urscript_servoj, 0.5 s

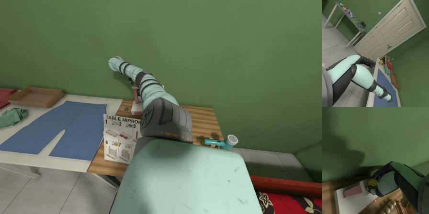R joints 37 71 -19 39 78 -122 146, 334 -753 254, 0 1 -100, -74 -67 -1, 19, tips 13 24 104, 17 54 105, 3 56 104. L joints -1 23 -17 141 26 -56 131, 408 108 362, 48 -88 1, -84 -46 29, 81, tips 13 10 103, 18 -89 104, 3 -89 105. Torso joints 329. Base. Head -80 45. Camera 32 -83 722, 9 -70 -71, -98 -17 5
servoj([0.6430, 1.2421, -0.3305, 0.6840, 1.3566, -2.1360, 2.5476]) # right
rq_move(195) # right
set_thumb([0.013, 0.024, 0.104]) # right
set_index([0.017, 0.054, 0.105]) # right
set_middle([0.003, 0.056, 0.104]) # right
servoj([-0.0175, 0.4098, -0.3017, 2.4624, 0.4612, -0.9695, 2.2898]) # left
rq_move(0) # left
set_thumb([0.013, 0.010, 0.103]) # left
set_index([0.018, -0.089, 0.104]) # left
set_middle([0.003, -0.089, 0.105]) # left
set_torso([0.329])
set_base([0.000, 0.000, 0.0000])
set_head([-1.3963, 0.7771])

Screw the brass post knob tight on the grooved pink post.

servoj([0.6924, 1.2189, -0.3415, 0.6142, 1.3381, -2.1526, 2.5839]) # right
rq_move(241) # right
set_thumb([0.013, 0.033, 0.101]) # right
set_index([0.017, 0.047, 0.103]) # right
set_middle([0.004, 0.052, 0.103]) # right
servoj([-0.0176, 0.4109, -0.3015, 2.4618, 0.4621, -0.9675, 2.2892]) # left
set_base([0.000, 0.000, 0.0003])
set_head([-1.3946, 0.7774])
